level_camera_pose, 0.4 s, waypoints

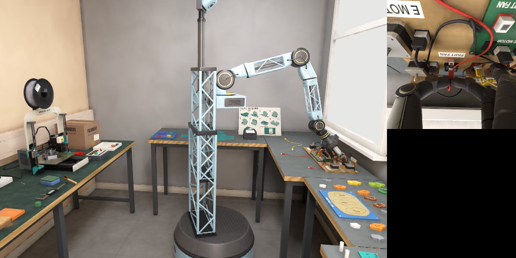R 999 568 1714, 64 77 -8, 14 -1 99, 3, tips 0 -15 159, 30 95 176, 0 11 161, -30 94 176. Base. Camera 635, 0 21 98, 100 0 0
R750642678564577492514499599003t500500500i500500500m500500500r500500500 B500500500

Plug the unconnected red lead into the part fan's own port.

R750643679564577491514500599000t500519486m500471478
